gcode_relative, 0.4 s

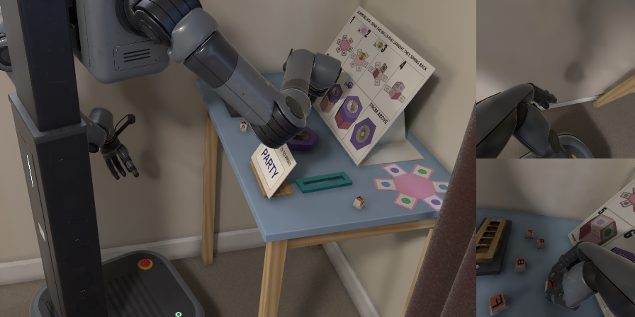R 546 -46 807, -27 20 -94, 74 67 -7, 4, tips 17 32 124, 25 61 125, 6 44 75, -13 40 67. L 168 255 527, 31 -49 -81, -7 -87 50, 96, tips 17 13 122, 29 -106 123, 6 -107 125, -18 -107 121. Camera -363 -1131 1609, 46 68 -57, 85 -53 5

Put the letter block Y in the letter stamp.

T1 G91 G1 X-9.5 Y22.8 Z41.8 A-1.3 B-1.3 C-9.1 S0.0
T1 M100 (thumb) 0.7 8.2 -2.7
T1 M100 (index) -1.1 -6.8 -2.3
T1 M100 (middle) 0.0 0.1 -4.6
T1 M100 (ring) 0.2 0.1 -4.0
